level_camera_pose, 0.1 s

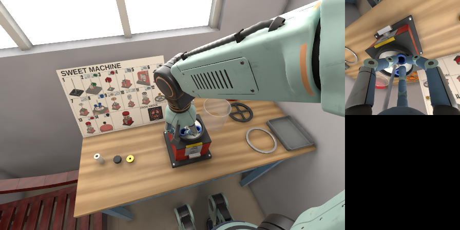R 34 451 291, 10 99 12, -76 0 64, 19, tips 0 -19 145, 14 8 145, -14 8 144. Base. Camera 619, 0 79 62, 100 0 0
R508613323510599512424500564019t500500500i500500500m500500500 B500500500

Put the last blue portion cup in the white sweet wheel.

R508613323510599512424500564035t500494502i507504502m492505502
